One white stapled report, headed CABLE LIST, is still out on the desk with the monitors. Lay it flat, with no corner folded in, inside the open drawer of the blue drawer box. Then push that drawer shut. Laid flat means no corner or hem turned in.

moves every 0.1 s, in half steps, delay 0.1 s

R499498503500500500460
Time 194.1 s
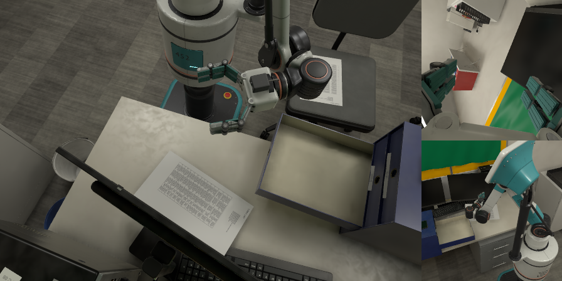C566 R499628331403507478522514404120e526535398

R492504498497504488460
R481514493491514468460
R472522489488522451460
R471526488485528443460
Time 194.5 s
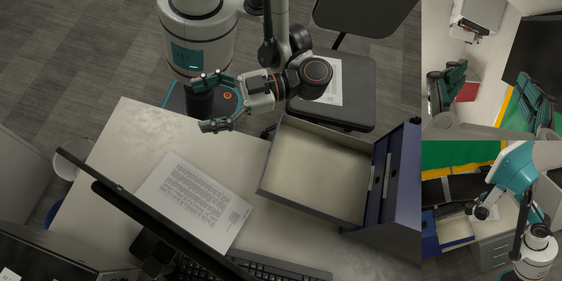C566 R497631330404522485517506402083e523532399

R471526488483532442471
R471526488480534442500
R474524488479538445500
R474524488480542446500
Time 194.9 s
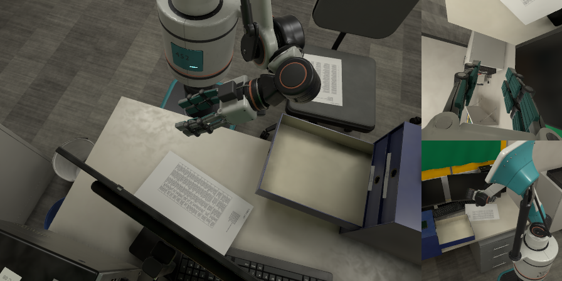C566 R490638326421561503490491401051e510525405

R475524487480544449500
R475522487479546452500
R475522487479548452500
R475522487480550453500
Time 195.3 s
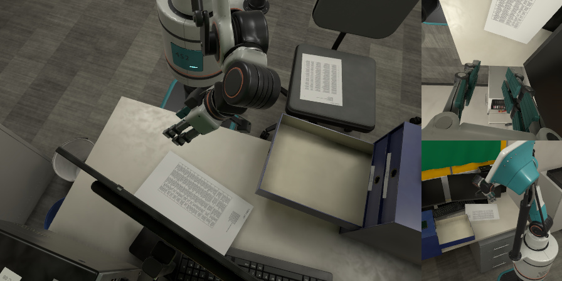C566 R485644323453587514451488413051e500522408

R476520489482550457500
R478520488484552456500
R478520488484552456500
R475520487485554457500
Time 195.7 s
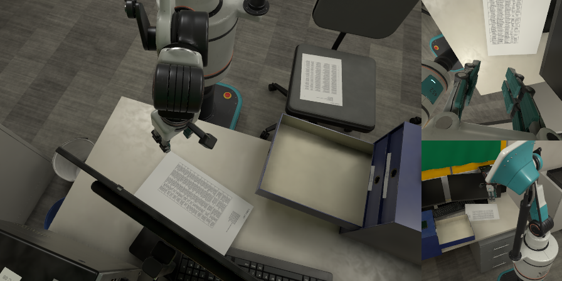C566 R481649319492599514419502441051e490522408

R475518487488554458500
R477518486489554457500
R478520488491554456500
R477520486491554456500
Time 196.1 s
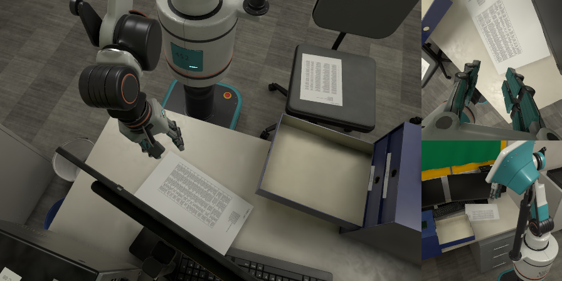C566 R476653316528596501406528478051e481523406

R477518486491552456500
R477518486492552453500
R477518486494552452500
R475518487494548452500
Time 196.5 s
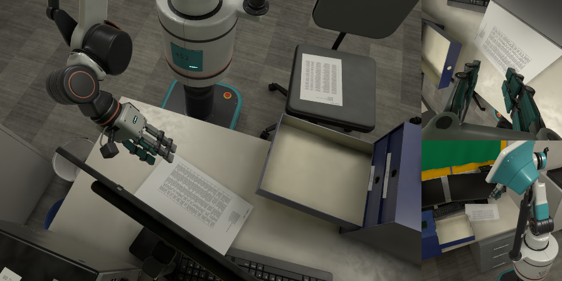C566 R471658312556580478421559513051e470528401

R478516488496542455500
R483514492497536462500
R490508495497524476500
hold
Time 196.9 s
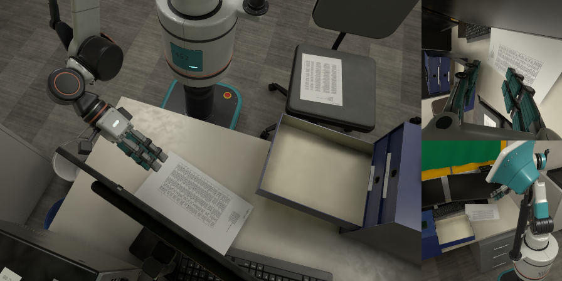C566 R467661309568559456450581531051e458536394

R499498503499500498500
R501498502500500500500
hold
R501498502
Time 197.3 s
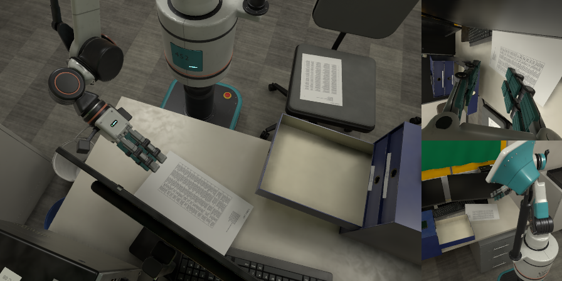C566 R466661309568557454453582532051e456537393

hold
hold
R499496503
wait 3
R501502502
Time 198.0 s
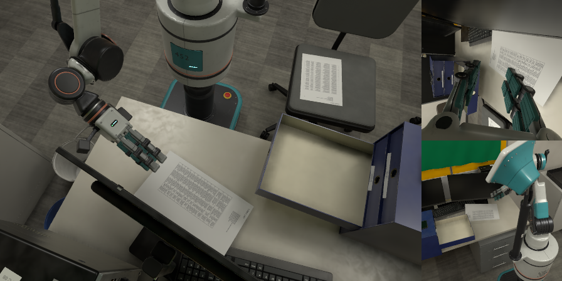C566 R466661309568557454452582532051e456537394

R501512502e498518497
R501526502e500534500
R499538503e500546500
R499548503e496552493
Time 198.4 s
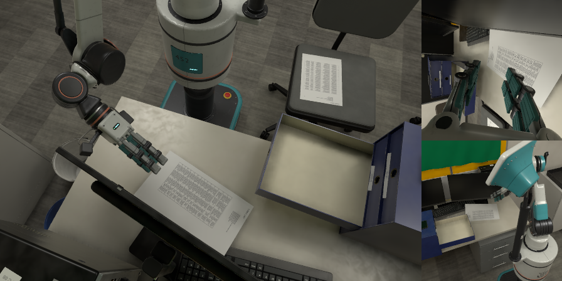C566 R466666309568557454452582532051e456541394

R499556503e491556486
R501546502e495550492
R501538502e498544497
R501538502e499544498
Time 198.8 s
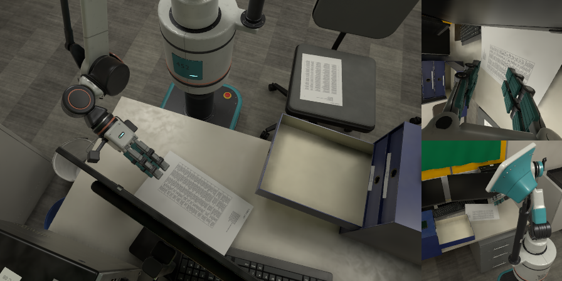C566 R466678309568557454452582532051e456552393

R499538503e498544497
R499538503e498544497
R501538502e499544498
R501530502e502538503
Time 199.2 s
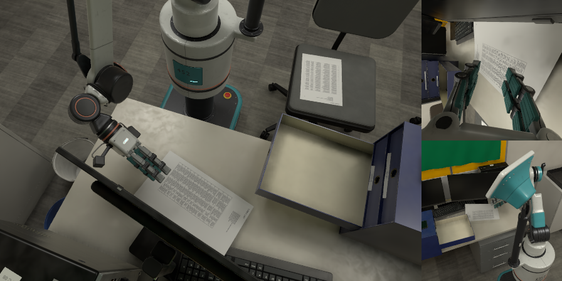C566 R466687309568557454452582532051e456561393

R501516502e502524503
R499502503
hold
hold
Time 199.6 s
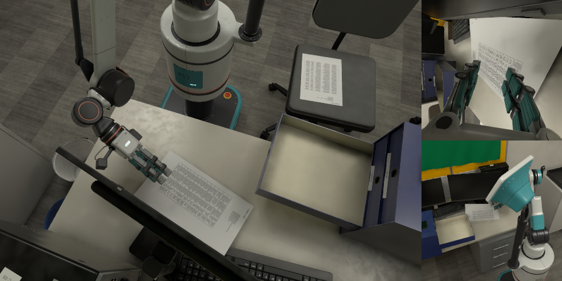C566 R466690309568557454452582532051e456566394

hold
hold
R511518484
R521538466
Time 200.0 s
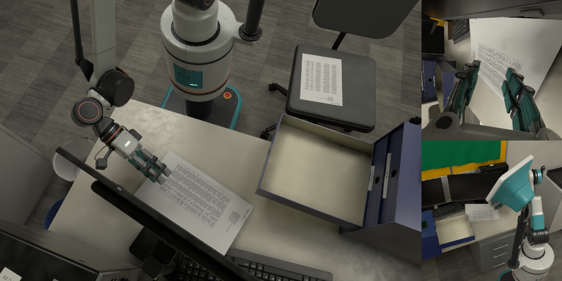C566 R467691308568557454452582532051e456566394

R518544472
R511538491
R504534500500500500500
R499530503
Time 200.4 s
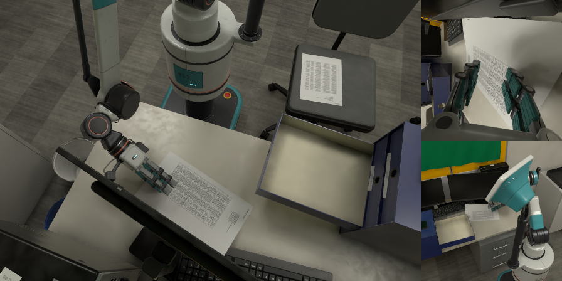C566 R470701303568557454452582532051e455573386

R482518513
R463504528
R445498540
R433498547
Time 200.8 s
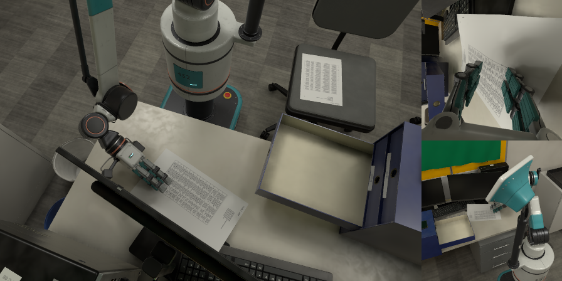C566 R465704307568557454453582532050e451577384

R429498549
R429498549
R429498549
R429500549
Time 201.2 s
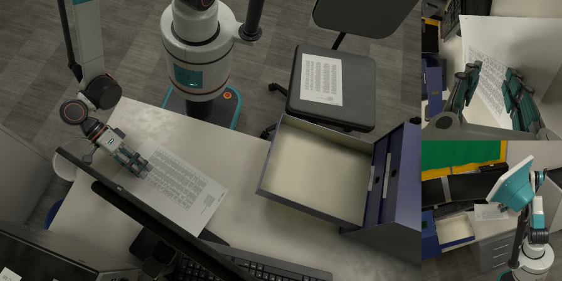C566 R449704318568557454453582532050e443577390

R429500549
R429498549
R429498549
R429500549
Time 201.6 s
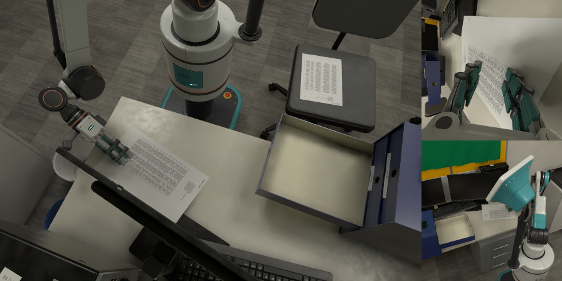C566 R433704328568557454453582532050e434578397

R429500549
R433498547
R445498540
R456496532
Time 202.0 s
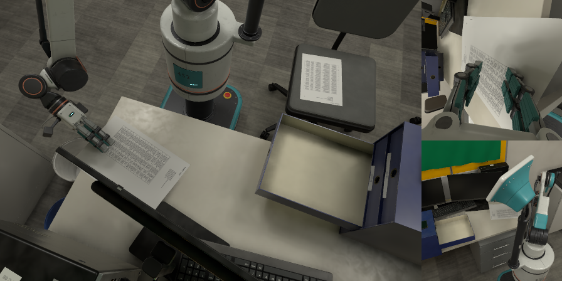C566 R417704339568557454453582532050e426579404

R471486521
R477476517
R469478522495508503500
R452486533490514504500
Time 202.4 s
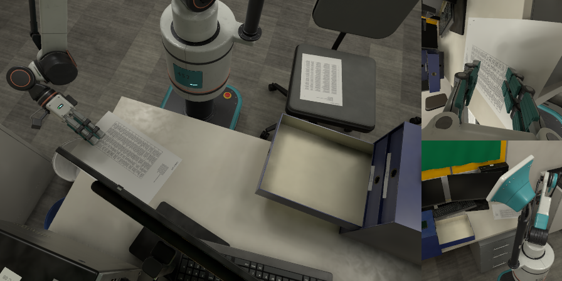C566 R410701344568557454453582532051e424578409

R442496543494510502500
R439504546497504499500
R449510539
R466510529
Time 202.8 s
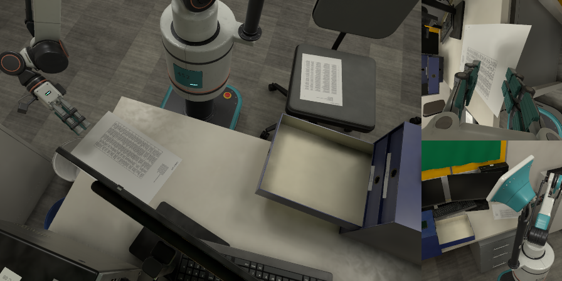C566 R396701353564555447454583531051e419579416

R484506515
hold
hold
hold
hold
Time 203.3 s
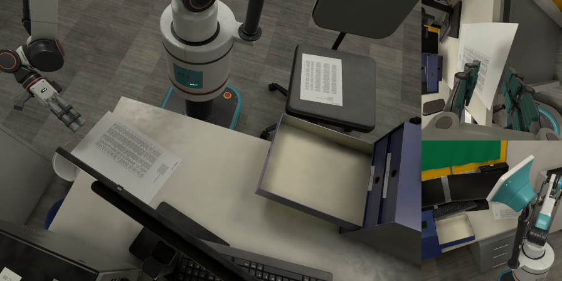C566 R393703355564555447454583531051e415582418

hold
hold
R503496501
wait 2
R506518498
R511536495499500503500
R520532490
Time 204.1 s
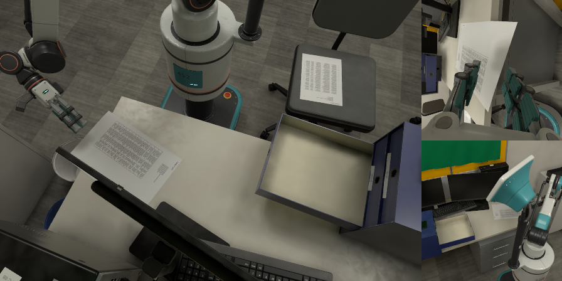C566 R393706355564556447454583531051e415583417

R529518486
R532508483
R527502483
R517498489
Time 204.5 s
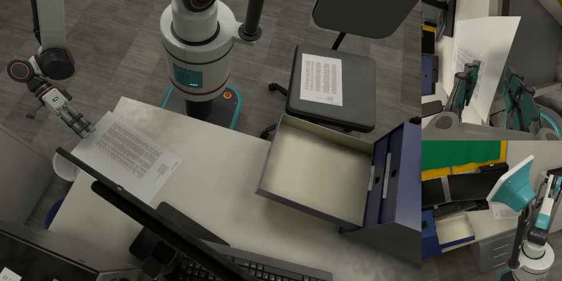C566 R399710352564556447453583531051e414586414

hold
R501496502
R501496502500500500460
R503498501500500500460
R503498501500500500460
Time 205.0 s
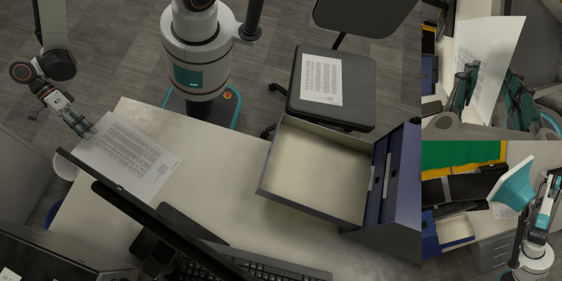C566 R400710351564556447453583531049e415585413

R501496502500500500460
R501496502500500500479
hold
hold
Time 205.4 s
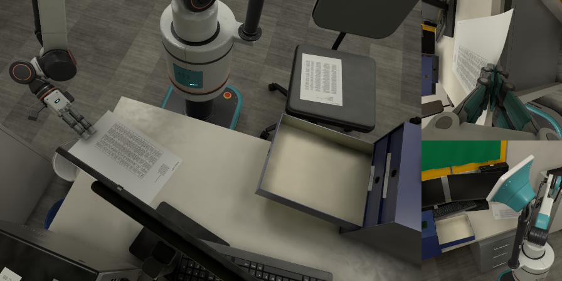C566 R400710351564556447453583531002e415585413

hold
R503494501
R507480500
R512462497
R518438495501498502500
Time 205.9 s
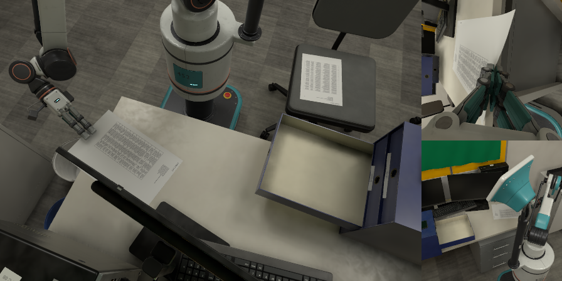C566 R401709351564556447453583531002e416584413

R526420496
R529410494499498503500
R529406494499498503500
R527412495501498502500
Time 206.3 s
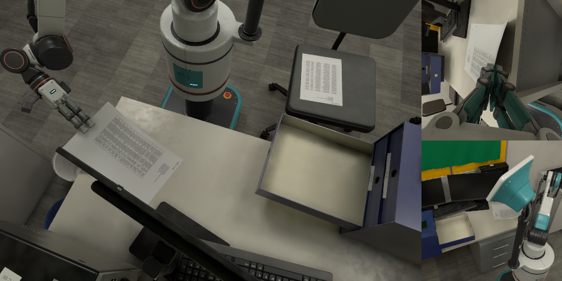C566 R405693349563558449451581531002e427571416

R523424495501498502500
R514456496
hold
R500498500
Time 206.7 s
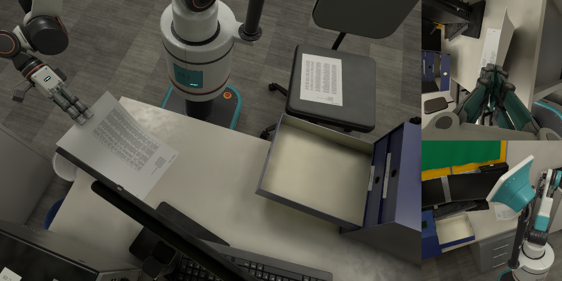C566 R410677348563560450449580532002e439560421

hold
hold
R523464500499498498500
R546432495498496497500
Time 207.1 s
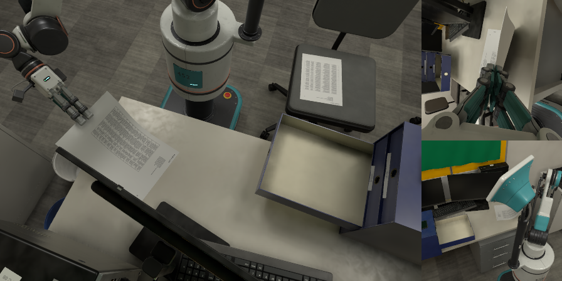C566 R410678348563559450450581531002e438561421

R562418494496498498500
R566414492495498496500
R567414491496496493500
R570414491
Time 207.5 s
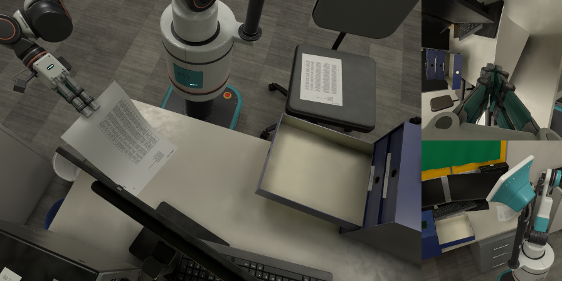C566 R421661346566557450451582529002e453551427

R572416490498496497500
R576418490498496497500
R578420489498496497500
R578420489
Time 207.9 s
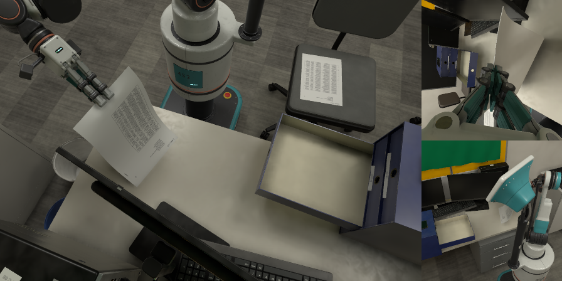C566 R437643344568555452452583527002e470544436

R578420489497496499500
R577422487
R578424489498496497500
R580426488498496497500
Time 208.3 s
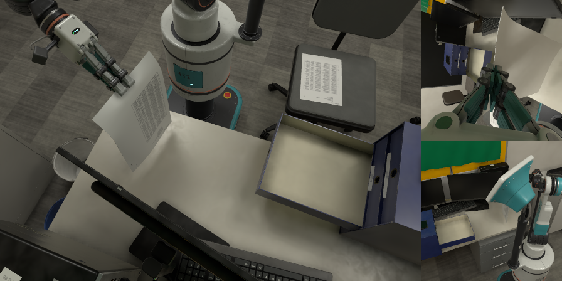C566 R455626341569555454451583525002e486541447

R583430486
R589434487499496498500
R593444486
R595452485499496498500
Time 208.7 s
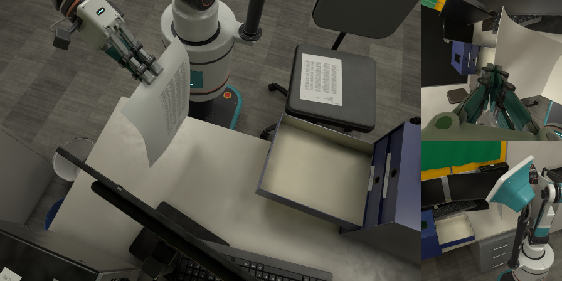C566 R473611338571555456450583524002e496541459

R597458486498496497500
R602464486498496497500
R602468486498496497500
R602472486498496497500
